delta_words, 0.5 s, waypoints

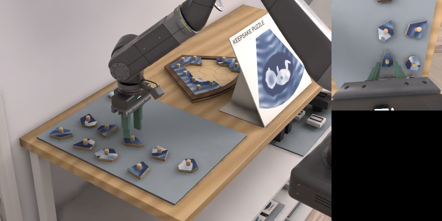R -82 823 1210, 0 100 0, -55 0 -84, 37. Base. Camera 874, 0 53 85, 100 -1 0

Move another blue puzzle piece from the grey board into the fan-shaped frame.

R left 1 down 2 near 1 tipaway 0 B500500500
